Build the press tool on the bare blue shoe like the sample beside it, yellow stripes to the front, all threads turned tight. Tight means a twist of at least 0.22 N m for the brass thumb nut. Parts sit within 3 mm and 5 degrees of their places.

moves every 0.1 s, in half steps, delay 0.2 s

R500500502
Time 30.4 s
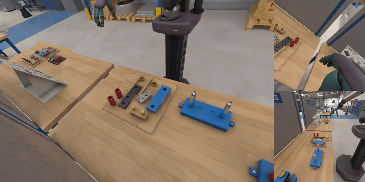C547 R447562453500600500444500417096t515488623i521606624m504606625r487607622l472604602e538475497

hold
Ri501500500r500489501l500498501
Ri502500500m501500500r500458494l502476507
Rm502500500r502437467l506446496
Rm502500500r503451448l507440467
Ri501500500l505464455
R502498500l501491466
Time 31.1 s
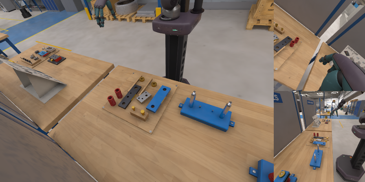C547 R447562453500600500443500418096t515488623i523605624m505606625r489548601l476560605e538475497

Rl500501485
Rr500501495
B503504500
Rr500500498 B512513500
Rr500500499 B523526500
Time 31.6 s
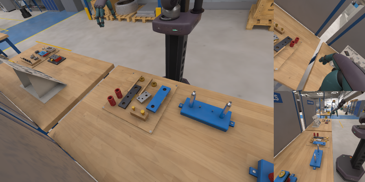C547 R447562453500600500444500417096t515488623i524605624m506606625r490540568l479539560e538475497

B533535500
B536540500
B533537500
B525528500
B514515500
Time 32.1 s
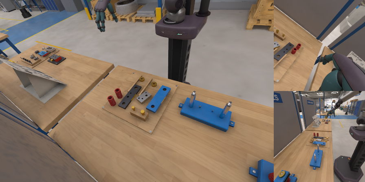C547 R452562433500600500444500417096t515488623i524605624m506606625r490540566l479539560e542475480

hold
hold
hold
hold
hold
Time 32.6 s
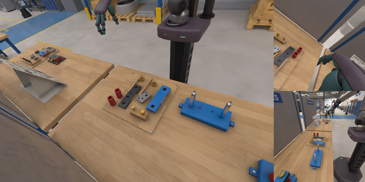C547 R453561427500600500443500418096t515488623i524605624m506606625r490540566l479539560e545475470

hold
hold
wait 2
R500508502e500508500
R500522502e500522500
R502540502e500538500
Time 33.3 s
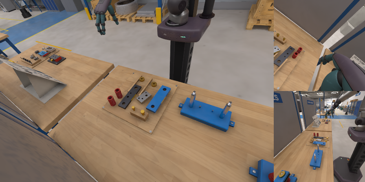C547 R454562426500600500443500417096t515488623i524605624m506606625r490540566l479539560e545475470

R502554500e498548500
R502562500e496552498
R500560500e496552498
R500554502e498552500
R500550502e500552500
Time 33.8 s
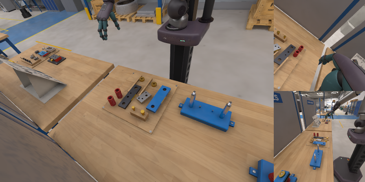C547 R454570426500600500443500418096t515488623i524605624m506606625r490540566l479539560e544482470

R502548502e502552500
R502550502e500552500
R502550500e500552500
R500552500e500552500
R500550500e500552500
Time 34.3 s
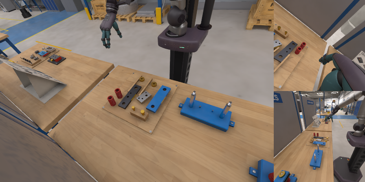C547 R454582426500600500443500418096t515488623i524605624m506606625r490540566l479539560e544494470

R500544502e502552502
R502534502e506548503
hold
hold
hold
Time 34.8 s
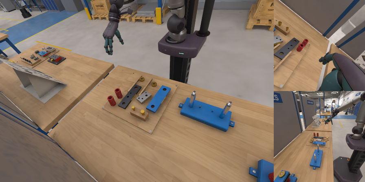C547 R453592426500600500443500418096t515488623i524605624m506606625r490540566l479539560e544505470

hold
hold
R510510481500488500500t500505501i500493501m500494500
R523522456500474500500t500512501i500485501m500488500
R539536428500456500500t500512501i500486500m500488500
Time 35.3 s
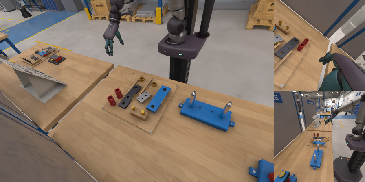C547 R454593426500600500444500417096t515488623i524605624m506606625r490540566l479539560e545506470

R549544411500446500500t500513500i500489500m500488500
R554550402498440500500t500512500i500495500m500488500
R556550400498438500500t500505500i500495500m500495500
R557550398498438500500t500504500m500496500
R556550400498438500500t500507500i500496500m500497500l500501499
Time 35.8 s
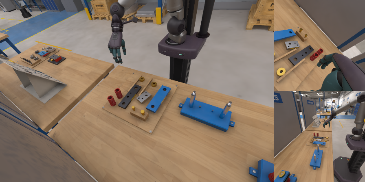C547 R463601409500600500475500403064t515508624i524586625m506586625r490540566l479539560e538507467

R556552400498438500500t500502500i500499500m500498500
R556552400498438500500t500507500i500496500m500496500r500501499
R556552400498438500500t500498500i500501500m501500500r500501500
R554552402498440500500i500501500m500501500
R554554404498440500500r500500501
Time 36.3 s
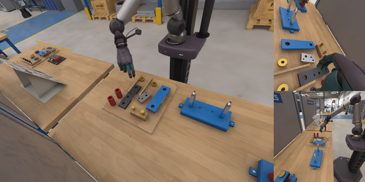C547 R474612387500600500522500402053t515514624i524581625m506582625r490540565l478539559e525511458

R551556407498444500500
R546554423498452500500
R533546444498464500500
R520528470
R507512489
